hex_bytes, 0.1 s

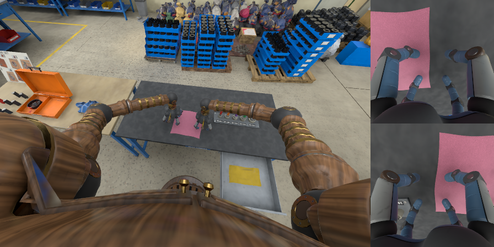R 155 910 525, 7 100 4, -54 0 84, 91, tips 0 -55 179, 56 0 179, 0 55 179, -56 0 179. L -105 910 581, -5 100 6, -84 0 -55, 91, tips 0 56 179, 56 0 179, 0 -55 179, -56 0 179. Base. Camera 1744, 0 86 50, 100 0 0

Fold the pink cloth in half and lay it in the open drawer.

7FF80381C80080080088580080080080080080080080080080080080080580281280080080087D800800800800800800800800800800800800800800800
